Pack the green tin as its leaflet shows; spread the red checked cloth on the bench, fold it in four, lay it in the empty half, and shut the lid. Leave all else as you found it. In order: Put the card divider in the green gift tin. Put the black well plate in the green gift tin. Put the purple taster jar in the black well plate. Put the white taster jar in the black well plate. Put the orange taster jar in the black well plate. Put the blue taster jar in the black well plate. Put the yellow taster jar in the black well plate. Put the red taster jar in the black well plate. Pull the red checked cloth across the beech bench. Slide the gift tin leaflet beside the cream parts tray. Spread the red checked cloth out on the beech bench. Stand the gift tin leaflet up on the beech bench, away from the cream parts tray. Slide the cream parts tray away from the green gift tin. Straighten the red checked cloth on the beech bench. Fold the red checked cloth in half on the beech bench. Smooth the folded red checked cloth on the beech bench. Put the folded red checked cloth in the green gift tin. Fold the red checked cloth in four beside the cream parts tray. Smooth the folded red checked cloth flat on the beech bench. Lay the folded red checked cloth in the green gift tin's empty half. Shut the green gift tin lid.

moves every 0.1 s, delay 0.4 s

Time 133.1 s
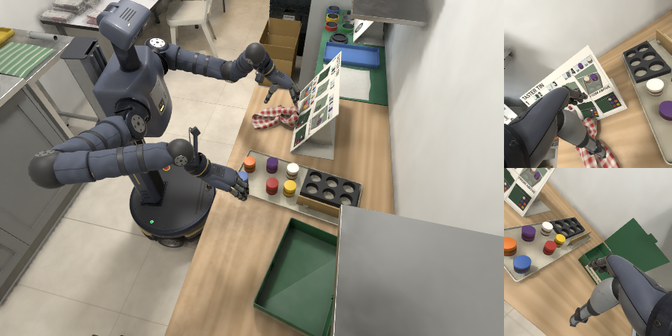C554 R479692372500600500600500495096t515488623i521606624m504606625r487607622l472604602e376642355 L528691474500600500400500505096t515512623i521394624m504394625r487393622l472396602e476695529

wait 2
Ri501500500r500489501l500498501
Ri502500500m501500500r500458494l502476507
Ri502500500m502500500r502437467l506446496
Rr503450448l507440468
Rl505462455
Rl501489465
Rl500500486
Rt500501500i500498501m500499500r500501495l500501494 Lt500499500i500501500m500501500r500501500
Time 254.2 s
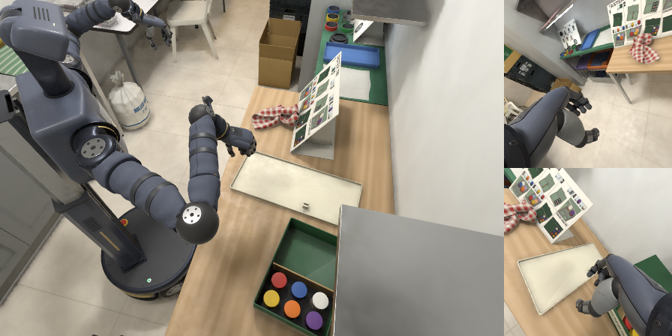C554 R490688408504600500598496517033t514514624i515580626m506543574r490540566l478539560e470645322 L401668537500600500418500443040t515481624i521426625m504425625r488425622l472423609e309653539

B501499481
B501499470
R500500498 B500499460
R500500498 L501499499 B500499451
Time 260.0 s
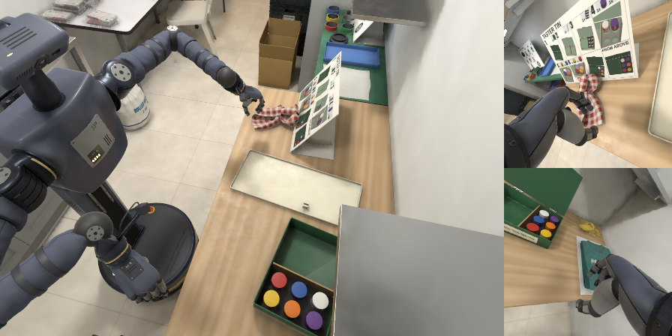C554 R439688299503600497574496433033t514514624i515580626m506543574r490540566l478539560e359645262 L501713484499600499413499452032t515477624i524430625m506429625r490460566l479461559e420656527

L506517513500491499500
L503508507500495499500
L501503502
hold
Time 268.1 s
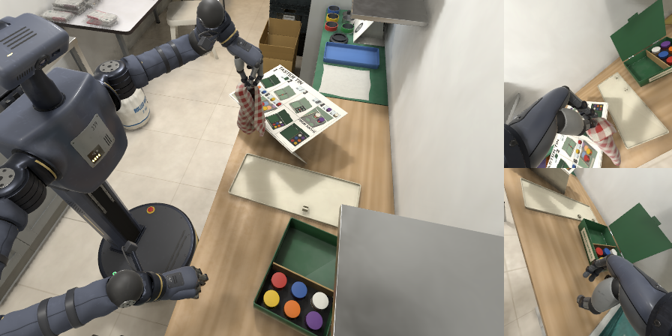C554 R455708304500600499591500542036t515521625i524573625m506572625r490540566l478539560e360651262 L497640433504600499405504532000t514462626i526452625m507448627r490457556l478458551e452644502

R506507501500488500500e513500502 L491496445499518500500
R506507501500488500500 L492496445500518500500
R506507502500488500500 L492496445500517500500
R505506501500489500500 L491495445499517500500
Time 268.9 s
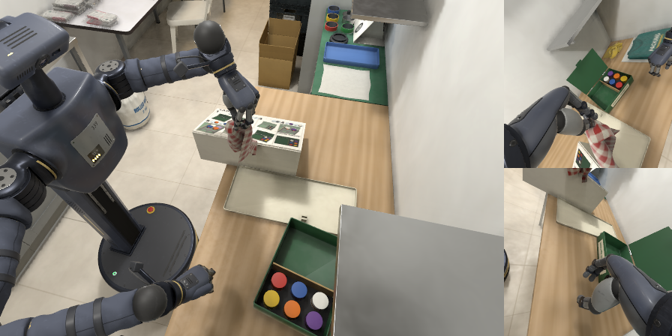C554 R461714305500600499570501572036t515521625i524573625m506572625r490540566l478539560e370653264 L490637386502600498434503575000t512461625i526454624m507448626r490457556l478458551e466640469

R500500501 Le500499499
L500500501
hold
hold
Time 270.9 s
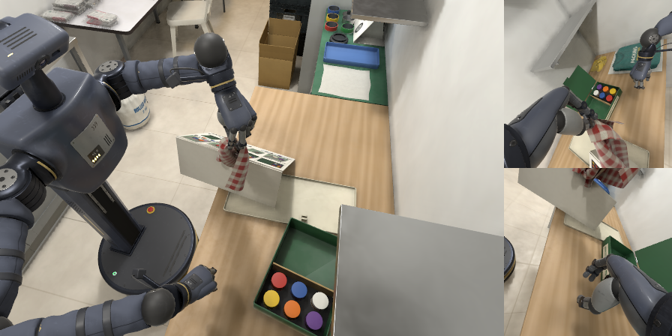C554 R462716305500600499562501578036t515521625i524573625m506572625r490540566l478539560e374655265 L488636371501600497448503585000t512461625i526454624m507448626r490457556l478458551e468638456

hold
hold
hold
hold
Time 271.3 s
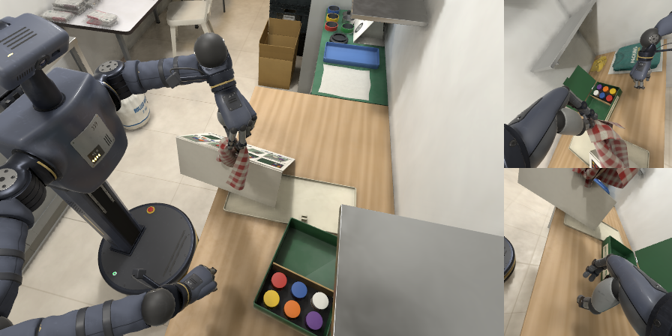C554 R462716305500600499562501578036t515521625i524573625m506572625r490540566l478539560e374655265 L488636371501600497448503585000t512461625i526454624m507448626r490457556l478458551e468638456

hold
hold
hold
hold
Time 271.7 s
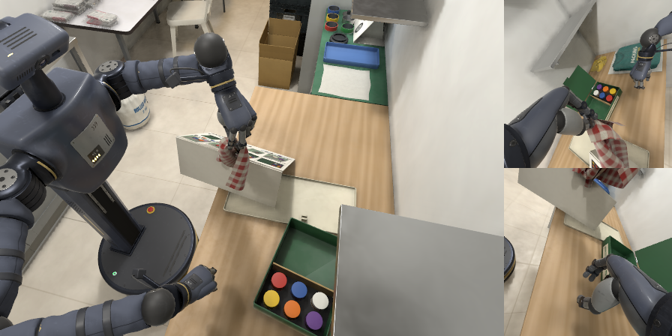C554 R462716305500600499562501578036t515521625i524573625m506572625r490540566l478539560e374655265 L488636371501600497448503585000t512461625i526454624m507448626r490457556l478458551e468638456

hold
hold
hold
Rt500499500i500501500
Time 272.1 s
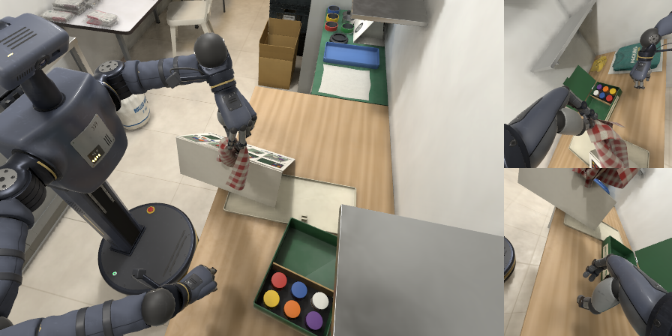C554 R462716305500600499562501578036t515521625i524573625m506572625r490540566l478539560e374655265 L488636371501600497448503585000t512461625i526454624m507448626r490457556l478458551e468638456

Rt499492501i500509502m500505501r500500503l501499501
Rt499482501i499518502m499515502r499502526l502497513
Rt500473499i498527499m499524501r497528551l499509538
Rt501478499i497523497m498521501r497558549l493540546
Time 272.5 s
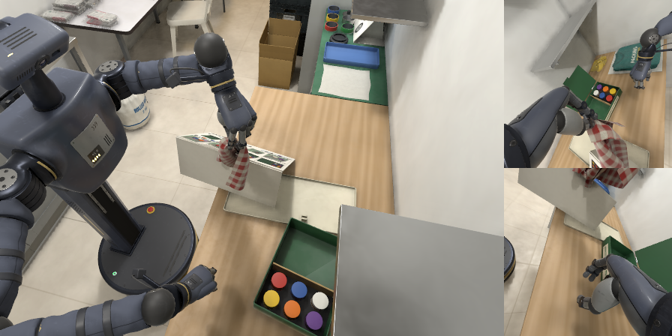C554 R462716305500600499562501578036t515521625i524573625m506572625r490540566l478539560e374655265 L488636371501600497448503585000t512461625i526454624m507448626r490457556l478458551e468638456

Rt501486498i498514497m499519498r499557527l491566526
Rt500492498r500539504l492552505
Rr500516498l499524494
Rr500508499l501508496
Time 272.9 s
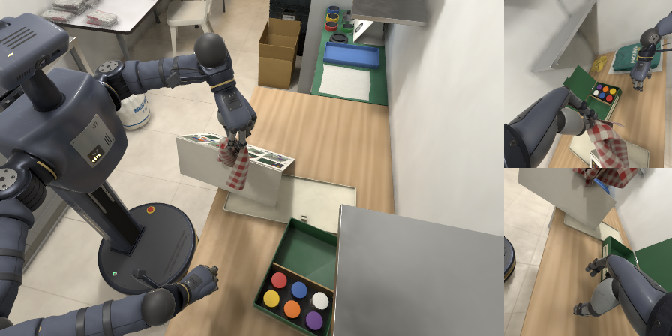C554 R462716305500600499562501578080t515499625i522597626m505592627r488553608l479540589e374655265 L488636371501600497448503585000t512461625i526454624m507448626r490457556l478458551e468638456

hold
Rt500513501i500493501m500491500r500492500l501493503 L499499505
Rt500518501i500488501m500487500r500488500 L497496514
Rt500516501i500489500m500487500r500489500 L494493524
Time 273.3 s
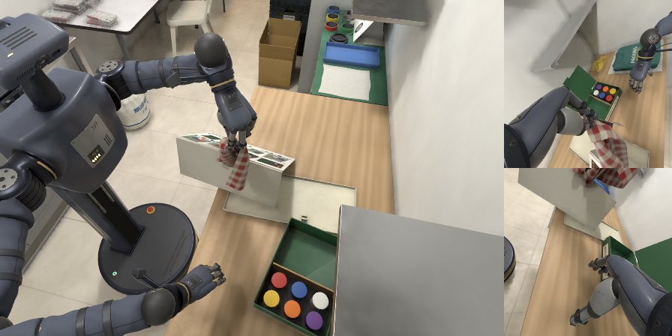C554 R462716305500600499562501578096t515489623i521606624m504606625r487604622l471599605e374655265 L488636371501600497448503585000t512461625i526454624m507448626r490457556l478458551e468638456

Rt500507500i500493498m500487500r500489500l500493502 L493490533
R501497504t500504500i500492499m500495500r500496500 L492490537
R504493511i500494500m500495500r500496500 L491491538500500499500
R508487521t500505500i500498500m499500500r500496500 L491492539499500499500
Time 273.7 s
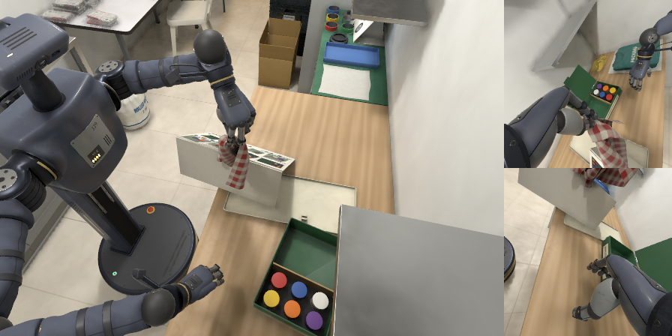C554 R462716305500600499562501578078t515502624i521595627m504596625r488597622l473594607e374655265 L487635374502600497448504585000t512461625i526454624m507448626r490457556l478458551e468638458

R512481532t500509500i500498500m500498500e521491506 L491494540498500499500
R515477539t500500501i500499500e526487508 L492496540497501499500
R515475543t500497500 L492498540496501498500
R515476543m500499500 L491501540496500498500
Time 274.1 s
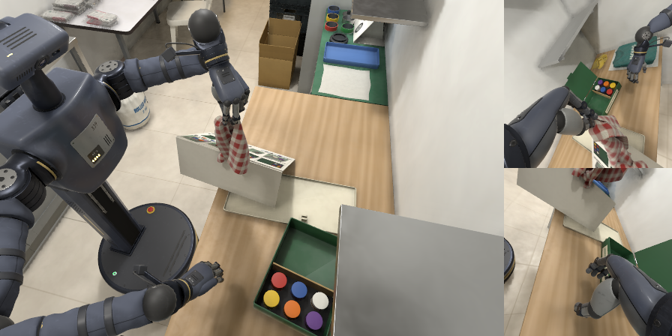C554 R463714308500600499562501578064t515508624i521586625m504587625r488589622l472588609e375655265 L483631390503600496448505585000t512461625i526454624m507448626r490457556l478458551e466638469

R515477543501499500500 L491502539495500497500
R515479542502498499500 L491503539494500497500
R516480543503497498500e528492516 L491504540494500496500
R515482545504496497500e527493517 L491505537494500496500
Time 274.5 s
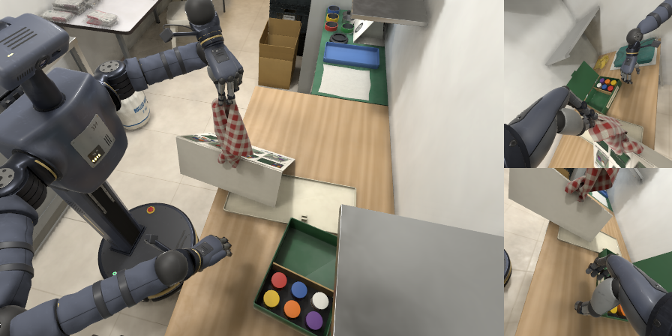C554 R469704325499600499562501578061t515510625i521585625m504586625r488586622l472588609e385650268 L480629407506599491448511585000t512461625i526454624m507448626r490457556l478458551e462642484

R515485545505495497500e526496518 L493505530495500497500
R515486545507495496500 L495503520497500499500
R515488544507494496500 L498501508
R516490544508493496500 L500500501500500500500
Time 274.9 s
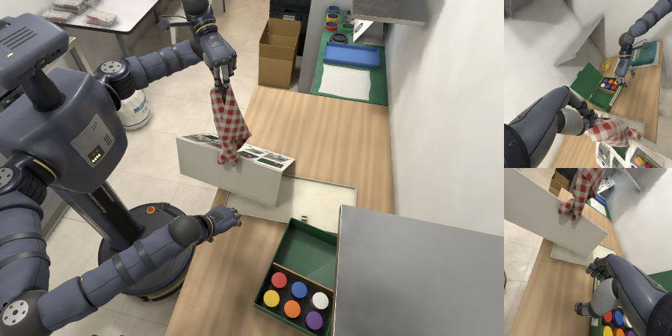C554 R476695343501600502559498581062t515508624i521585625m504585625r488586622l472588609e397647275 L476631423512598482449521583000t512461625i526454624m507448626r490457556l478458551e453649501

R516492545509492495500e524508523
R515493545509492494500
R514492545508493494500
R512493540507494496500
